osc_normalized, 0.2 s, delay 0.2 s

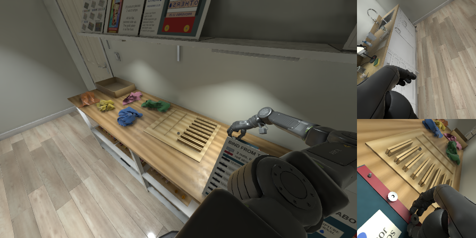R 183 -665 66, 0 0 -100, 93 36 0, 19, tips 15 31 124, 24 63 125, 6 67 126, -10 40 63, -21 39 57. L 275 380 344, 0 0 -100, -87 -50 0, 96, tips 15 12 123, 21 -106 124, 4 -106 125, -13 -107 122, -28 -104 102. Base. Head -43 39. Camera 51 -60 622, 57 -53 -62, -68 -73 0

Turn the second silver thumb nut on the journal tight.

[0.000, 0.001, 0.002, 0.010, 0.006, 0.366, 0.74, 0.000, 0.034, 0.006, 0.000, -0.039, -0.002, 0.000, -0.033, 0.000, 0.001, 0.006, 0.017, -0.002, 0.000, 0.018, 0.000, 0.000, 0.000, 0.000, 0.000, 0.000, -1.00, 0.000, 0.000, 0.000, 0.000, 0.000, 0.000, 0.000, 0.000, 0.000, 0.000, 0.000, 0.000, 0.000, 0.000, 0.000, 0.000, 0.000, 0.000, 0.000, 0.000]
